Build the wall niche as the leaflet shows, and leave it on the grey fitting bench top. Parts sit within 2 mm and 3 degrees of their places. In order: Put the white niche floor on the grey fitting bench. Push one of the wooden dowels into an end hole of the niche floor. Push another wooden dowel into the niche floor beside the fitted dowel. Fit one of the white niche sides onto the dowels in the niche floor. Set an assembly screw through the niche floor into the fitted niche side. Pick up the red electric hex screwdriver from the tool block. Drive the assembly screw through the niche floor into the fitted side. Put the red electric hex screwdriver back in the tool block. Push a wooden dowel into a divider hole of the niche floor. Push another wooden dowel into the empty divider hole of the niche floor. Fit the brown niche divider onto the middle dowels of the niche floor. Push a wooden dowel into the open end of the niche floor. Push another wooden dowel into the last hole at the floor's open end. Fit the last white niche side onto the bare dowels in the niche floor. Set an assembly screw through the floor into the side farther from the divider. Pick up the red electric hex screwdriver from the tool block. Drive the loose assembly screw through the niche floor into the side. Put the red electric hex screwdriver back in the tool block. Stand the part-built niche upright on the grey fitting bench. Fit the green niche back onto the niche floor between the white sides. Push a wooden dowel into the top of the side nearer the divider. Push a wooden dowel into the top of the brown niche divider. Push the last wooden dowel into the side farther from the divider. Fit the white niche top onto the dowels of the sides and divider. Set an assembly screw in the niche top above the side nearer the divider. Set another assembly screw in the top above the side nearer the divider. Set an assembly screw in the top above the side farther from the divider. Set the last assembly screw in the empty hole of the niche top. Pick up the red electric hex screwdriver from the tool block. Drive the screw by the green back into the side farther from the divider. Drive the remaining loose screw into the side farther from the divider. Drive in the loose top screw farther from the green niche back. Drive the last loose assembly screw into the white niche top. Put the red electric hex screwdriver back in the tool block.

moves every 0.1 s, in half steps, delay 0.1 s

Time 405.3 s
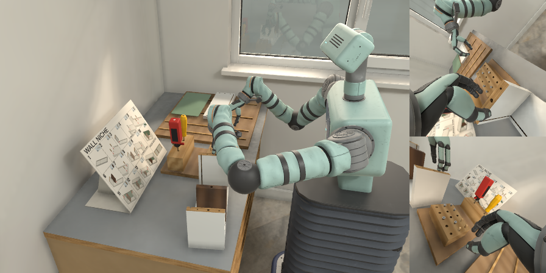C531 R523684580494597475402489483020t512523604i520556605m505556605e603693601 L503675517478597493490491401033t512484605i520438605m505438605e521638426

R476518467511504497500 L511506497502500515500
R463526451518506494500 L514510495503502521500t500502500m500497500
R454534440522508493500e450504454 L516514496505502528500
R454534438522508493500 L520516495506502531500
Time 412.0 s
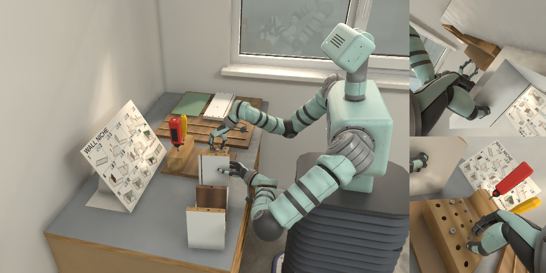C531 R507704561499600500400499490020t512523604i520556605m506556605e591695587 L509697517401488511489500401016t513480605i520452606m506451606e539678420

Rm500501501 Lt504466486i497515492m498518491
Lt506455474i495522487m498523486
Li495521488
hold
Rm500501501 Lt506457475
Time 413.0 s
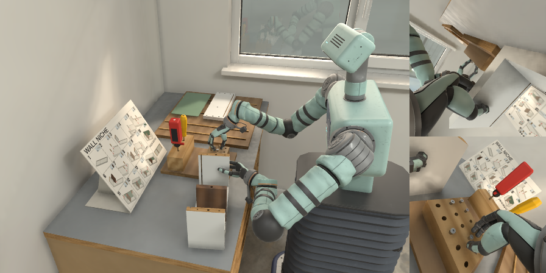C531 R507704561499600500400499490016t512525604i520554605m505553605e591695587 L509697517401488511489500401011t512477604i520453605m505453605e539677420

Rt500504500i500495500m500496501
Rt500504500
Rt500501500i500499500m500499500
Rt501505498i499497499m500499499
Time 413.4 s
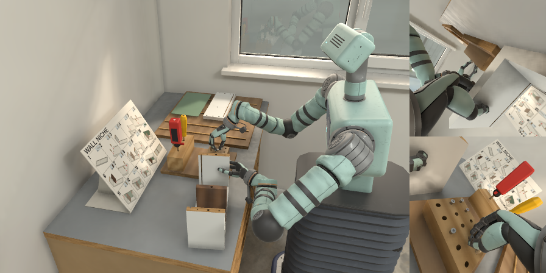C531 R507704561499600500400499490006t512530605i520548606m505549606e591695587 L509697517401488511489500401011t512477604i520453605m505453605e539678420

Rt501506498
Rt501503499i499498499m500500499
Rt501503499i499497499m500499499
Rm500499500
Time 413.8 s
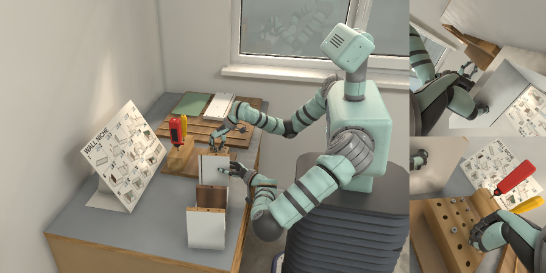C531 R507705561500600500400500490004t513532604i520548605m505548605e591695587 L509697517401488511489500401011t512477604i520453605m505453605e539678420

hold
Rt500504499i500496499m500499500
R502494499t501505499 L500496500
R502482499m500499499 L494492500500500494500
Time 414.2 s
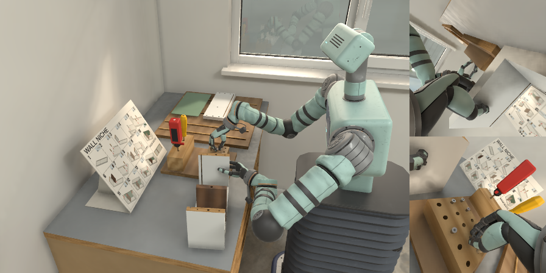C531 R507705561500600500400500490004t513532604i520548605m505548605e591695587 L509697517401488511489500401011t512477604i520453605m505453605e539678420

R502466501m500498499 L487486501497500487500
R502458501t501505499i499496499 L483480502498500483500
R502454499 L483476502499500481500
R502452499 L481478501497500479500
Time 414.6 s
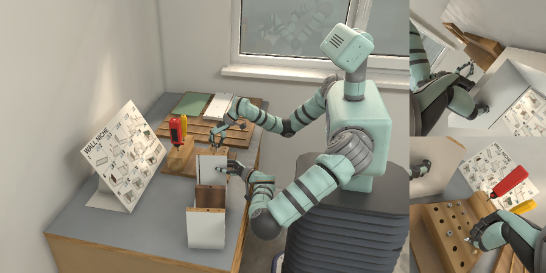C531 R507699561500600500400500490002t512533604i520547605m505547604e588694587 L506696517401496511489500401011t513477604i520453605m505453605e537675420

R502452499 L481476503497500479500i495523488m498522487
R502458501 L479478503499500479500
R502466501 L478480505499500481500
R502480501 L478484505497502479500
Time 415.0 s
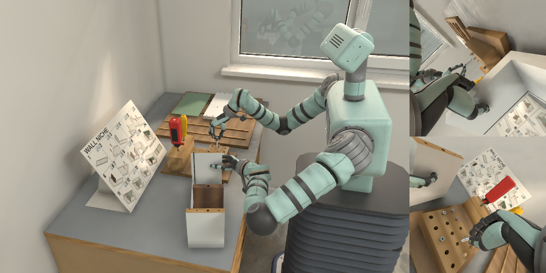C531 R507689561500600500400500490001t512533604i520547605m505547604e583690587 L501692517401513510490500401011t514476604i520452606m505453605e534669419

Rt501502499m500499500 L479482503497502479500e479458503
L477484502497500479500e479458503
Rt500501500 L477486502497500479500i495524486e481460503
L477486502499502479500e482460504
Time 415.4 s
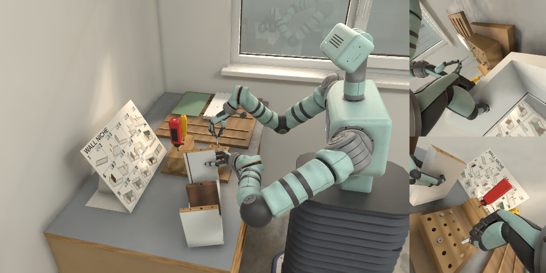C531 R507687561500600500400500490000t513534604i520546605m505546604e582689587 L495691518405528510490500401011t514476604i520452606m505453606e530661419

L477488502499502479500e484460506
L476490504498500477500e485460509
R504496499t501503499 L476492504498500477500e487460509
L477492502497502479500e487460509
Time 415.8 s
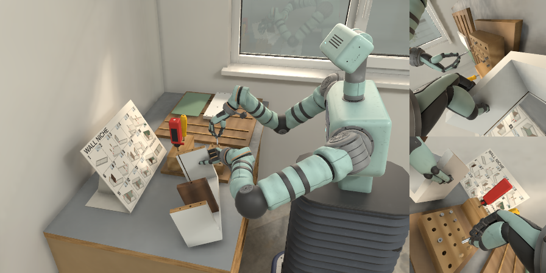C531 R507687561500600500400500490000t512533604i520545605m505546604e582689587 L489690519410543509490500401011t514476604i520452606m505453606e526653420

Rt501502499i500499500 L477492502497502479500e487460511
L475494502497500479500e488464513
Rt500501500 L475494502497500479500e488460515
L477496502499500479500e489460518
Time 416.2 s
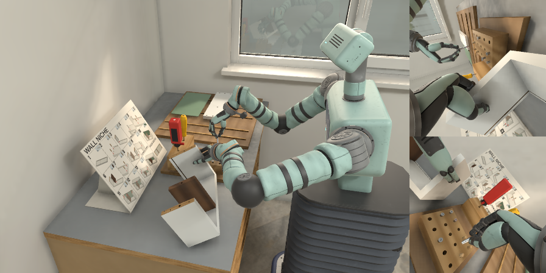C531 R507687561500600500400500490000t513533604i520546605m505546604e582689587 L483690519419557509489500401011t514476604i520452606m505453606e524645422

L476500504497500479500e490462522
L476504504497502479500e489460526
L476508504497502479500e490460529
Rm500500501 L476512506498500477500e491460535
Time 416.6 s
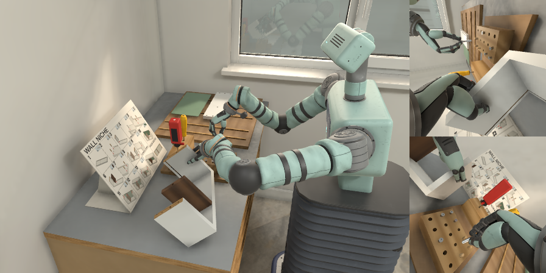C531 R507687560500600500400500490001t512533604i520546605m505546604e582689587 L478690520428569508489500401011t513477604i520453605m505454605e521636426

L478514507498500477500t504457475m498520488e491458541
Rt501501500 L480518505496502476500e492458547
L480522505496502476500e493456556
L480524507495500478500t507456475i496521489m498521486e496472555
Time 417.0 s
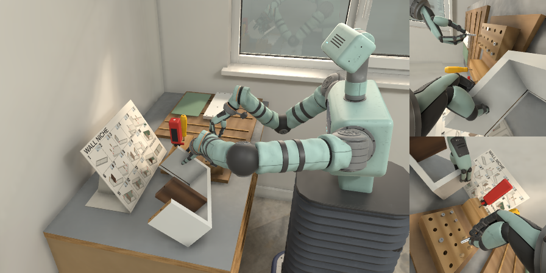C531 R507687560500600500400500490001t512533605i520546605m505546605e582689587 L472691520440580507489500401011t512478604i520454605m505455605e520625433

Ri500499500 L478526505495500478500e495516534
L479518503497502479500
L484508500499502479500
L486508498499500481500
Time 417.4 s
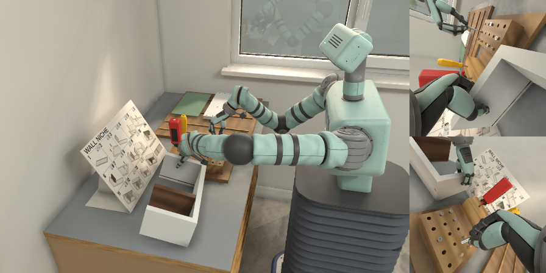C531 R506688561500600500400500490001t513532605i521546606m505546605e582690587 L467696522455589505489500401011t512478604i519454605m505454606e519627440

Rm500500499 L485510500497500481500
Rm500501500 L483514502497500481500
L483518502498500483500
L487516501498498485500
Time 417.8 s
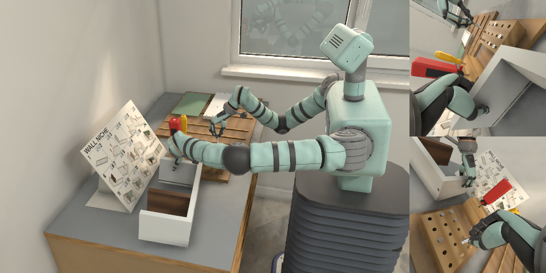C531 R507687561500600500400500490001t513532605i521546606m505547605e582689587 L463699522470595504488500401011t512478604i519454605m505454606e519637446

L494508500499498489500
L500500500
L502498499
hold
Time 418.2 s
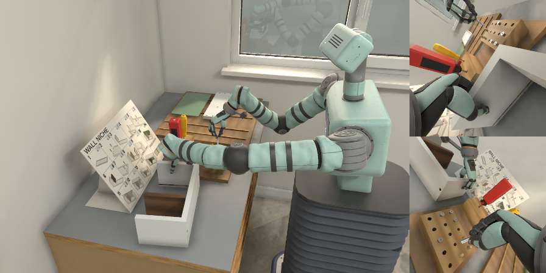C531 R507687561500600500400500490001t513533605i521546606m505547605e582689587 L461702522479598503489501401011t512478604i519454605m505454606e520642453

hold
hold
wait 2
R502492499506496502500
R502486499511490505500 Lt506456475i496519489m498523484
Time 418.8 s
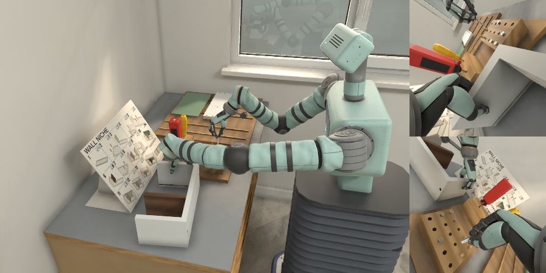C531 R507687561500600501401500490001t513533605i521546606m505547605e582689587 L461702522478598503489501401011t512478604i519454605m505454606e520642453

R503482497515484506500
R502480494519482507500
R503480490522480510500e494492500
R502484484522478510500 Li495518491
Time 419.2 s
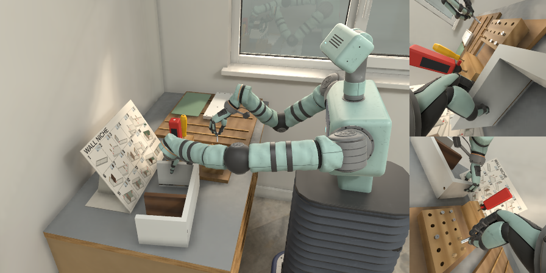C531 R507684560494599513403497478001t513533605i521546606m505547605e581688589 L460702522478598503489501401011t512478604i521454604m505454606e520642453

R501490480523478508500
R500496475525478509500
R501498471524476510500
R501498471522476510500
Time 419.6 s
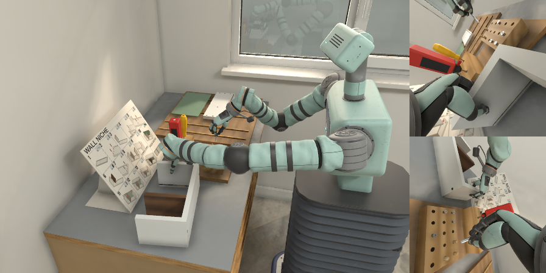C531 R506682556483594529408496460001t513533605i521546606m505547605e580687589 L461702522478598503489501401011t512478604i520454605m505454606e520642453

R501498473522478510500
R501498473522478510500
R501498473523478508500
R501498473523478508500
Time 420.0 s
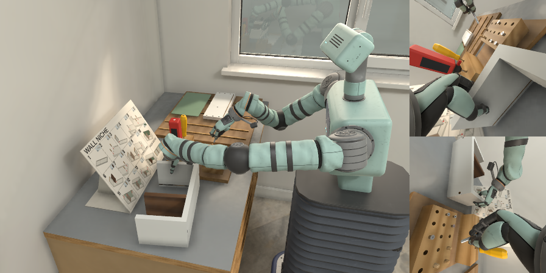C531 R506682550470586541417497444001t513533605i521546606m505547605e580686589 L461702522478598503489501401011t512478604i520454605m505454606e520642453

R503500474522478510500
R503500474524478510500
R501498473524478510500
R501498473523478508500
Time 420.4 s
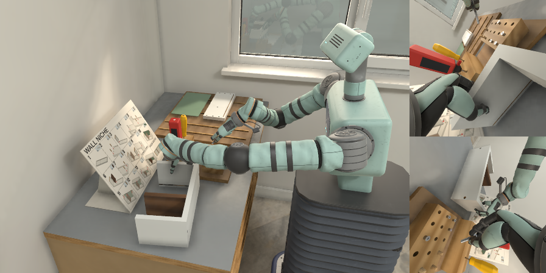C531 R505682545456574550428503431001t513533605i521546606m505547605e578684590 L461702522478598503489501401011t512478604i520454605m505454606e520642453

R501500473523478508500
R501500473522476510500
R502500476522476510500
R502498476523478508500
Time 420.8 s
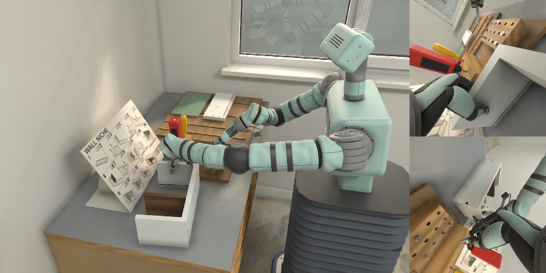C531 R505683539442561553440512421001t513533605i521546606m505547605e577682591 L461702522478598503489501401011t512478604i520454605m505454606e520642453

R500498475525478509500
R500500475524478510500
R500500475522478510500
R502500478523478508500
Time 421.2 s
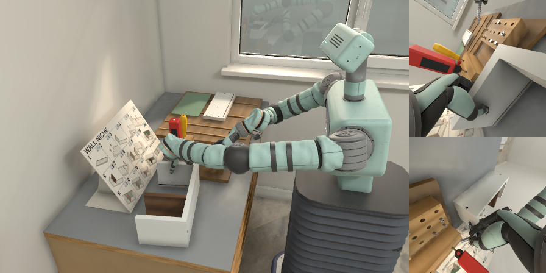C531 R504682534429547552453523415001t513533605i521546606m505547605e575679592 L461702522478598503489501401011t512478604i520454605m505454606e520642453

R502500478523478508500
R500500477522476510500
R500500475522476510500
R500498475523478508500
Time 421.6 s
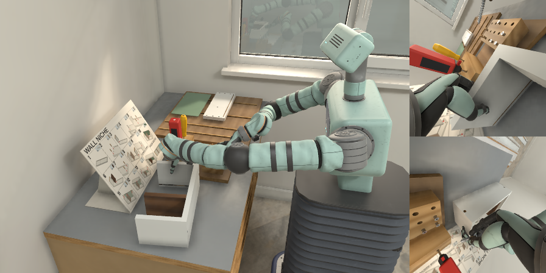C531 R503683528417532546466536413001t513533605i521546606m505547605e572675594 L461702522478598503489501401011t512478604i520454605m505454606e520642453

R500500477525478509500
R500500477524478510500
R502498478522478510500
R502500478523476508500
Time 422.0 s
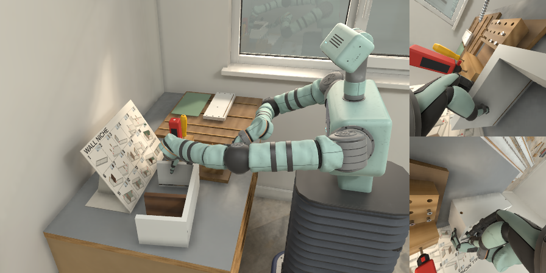C531 R503683523408518536477550416001t513533605i521546606m505547605e569671594 L461702522478598503489501401011t512478604i520454605m505454606e520642453

R499506479523476508500
R499520481522478510500
R500548485522480510500
R501572490519482507500
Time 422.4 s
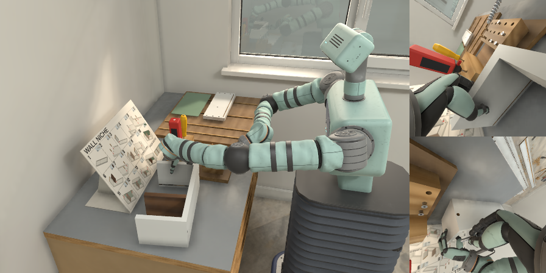C531 R502686518402506521487563423001t513533605i521546606m505547605e567667595 L461702522478598503489501401011t512478604i520454605m505454606e520642453

R501580496513486505500
R502574501509490504500e509518496
R504554501506494502500
R502534499504496501500
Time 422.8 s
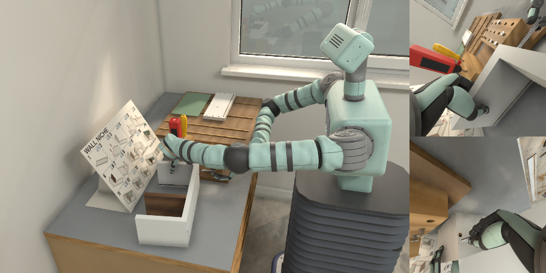C531 R502703517401500512491570429001t513533605i521546606m505547605e570672594 L461702522478598503489501401011t512478604i520454605m505454606e520642453

R502516499
hold
Li496519490m497523483
hold
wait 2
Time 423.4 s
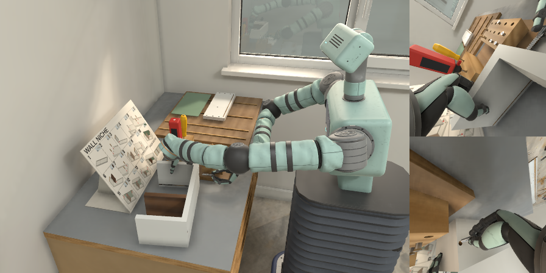C531 R502707517401500511492570429001t513533605i521546606m505547605e571673594 L461702522478598503489501401011t512478604i519454605m506454606e520642453

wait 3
R499496502
R498496501501498502500
R498494501501496504500
R498494501501496504500
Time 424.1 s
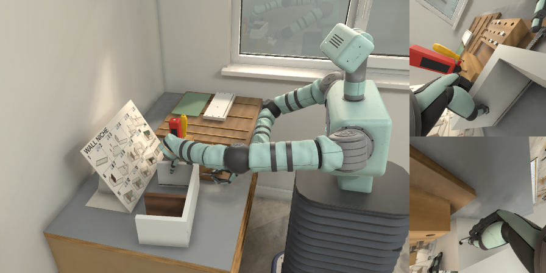C531 R501707517400498510492571430001t513533605i521546606m505547605e570673594 L461702522478598503489501401011t512478604i519454605m506454606e520642453

R498496501499496502500
R498496501499496502500
hold
hold
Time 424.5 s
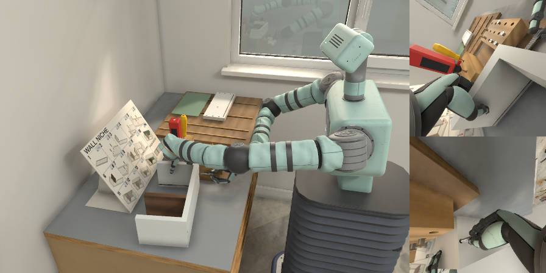C531 R501706517400497507493571429001t513533605i521546606m505547605e570672595 L461702522478598503489501401011t512478604i519454605m506454606e520642453

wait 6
Lt505457475i497518491m497524482
hold
hold
R499498498
R497498495t500501500
R495498495
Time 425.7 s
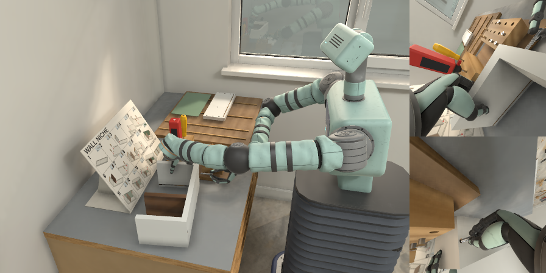C531 R500706517400497507493570429001t513533605i521546606m505547605e570672595 L460702522478598503489501401011t512478604i520454605m505454605e520642453

R495498497
R492498498
R492498498
R490498499
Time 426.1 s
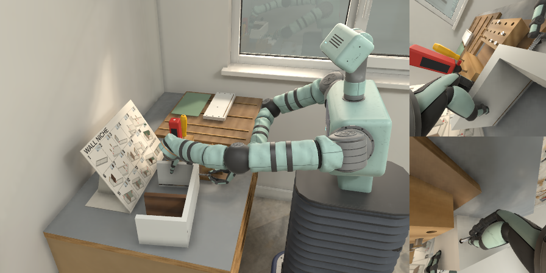C531 R498707517400497507493571429001t513533605i521546606m505548605e569672594 L460702522478598503489501401011t512478604i520454605m505454605e520642453

R487498501
R487496503
R487496503
R487498503
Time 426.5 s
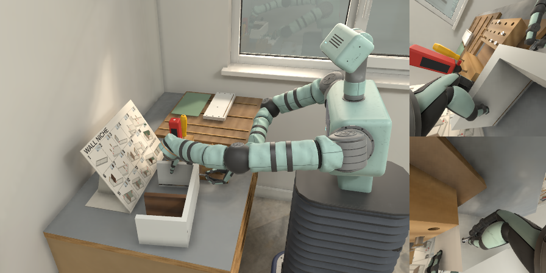C531 R496707517400497507493570429001t513533605i521546606m505548605e568671593 L460702522478598503489501401011t512478604i520454605m505454605e520642453

R489498501t500501499
R494496500
Ri499500500
hold
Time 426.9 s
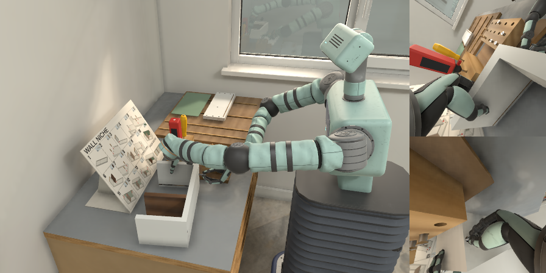C531 R493707517400497507493571430001t513533604i521545606m505548605e567670592 L460702522478598503489501401011t512478604i520454605m505454605e520642453

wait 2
Ri501500500
Rt500499500i501501500m500501500
Rt500498500i500502500m500502500
Rt500497500i500503500m500503500
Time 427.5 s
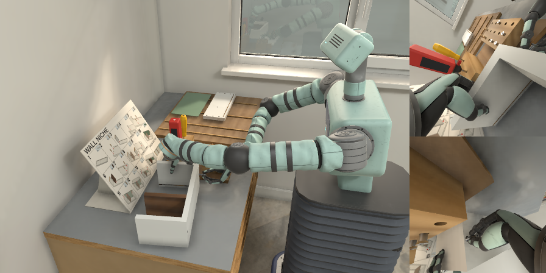C531 R493707517400497507493571429002t513532604i521546606m505548605e567670592 L460702522478598503489501401011t512478604i520454605m505454605e520642453

Rt500496500i500503500m500504500
Rt500491500i500510500m500508500
Rt500486500i500514500m500513500
Rm500510500
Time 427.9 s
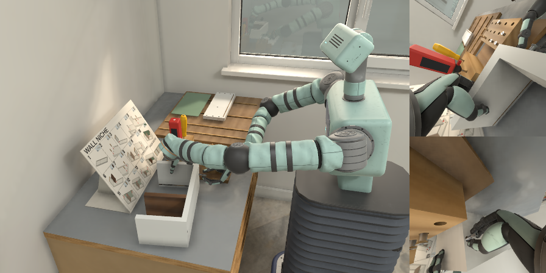C531 R493707517400497507493571429015t513526604i520553606m505554605e567670592 L461702522478598503489501401011t512478604i520454605m505454605e520642453

hold
Rt500497500
hold
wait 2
R509500498
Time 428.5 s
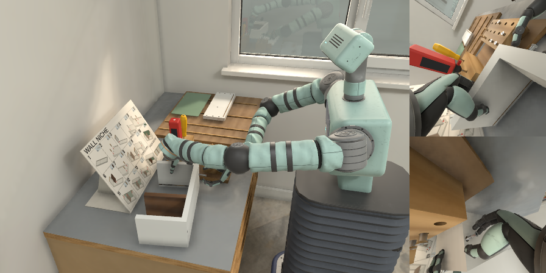C531 R493707517400497507493571429033t512516604i520562606m505562605e567670592 L461702522478598503489501401011t512478604i520454605m505454605e520642453

R516502496
R524502496
R530500497
R528498497
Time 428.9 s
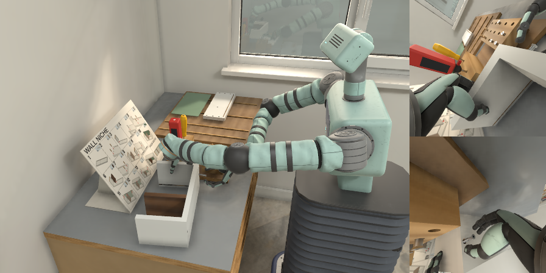C531 R496707516400497507493571429033t512516604i520562606m505562605e569672592 L460702522478598503489501401011t512478604i520454605m505454605e520642453

R521498497
R513498499
hold
hold
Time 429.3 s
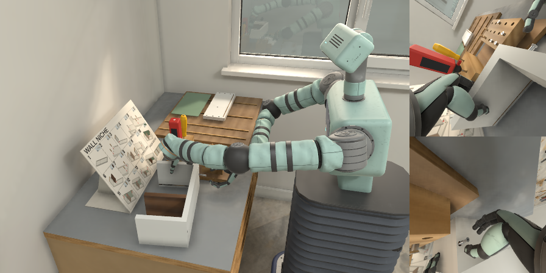C531 R500708516400497507493571429033t512516604i520562606m505562605e571673594 L461702522478598503489501401011t512478604i520454605m505454605e520642453

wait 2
R502476499t500495500i500505500m500505500
R502450499498500499500t500489500i500511500m500511500
R502428501t500485500i500514500m500514500e480458513
R500412500496500499500e478446515
